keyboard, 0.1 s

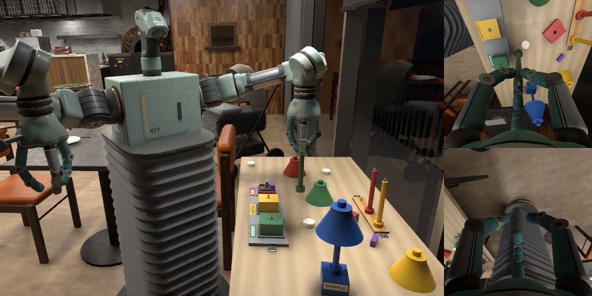R -361 270 598, 0 100 0, -67 0 74, 33, tips 0 -25 147, 21 13 147, -21 12 147. L 224 303 868, 0 100 0, 96 0 29, 8, tips 0 14 146, 10 -5 147, -10 -5 146. Base. Camera 559, -1 32 95, 100 3 0

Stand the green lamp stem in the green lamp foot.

R> x1 L> a18 f3 s9 q6 x8
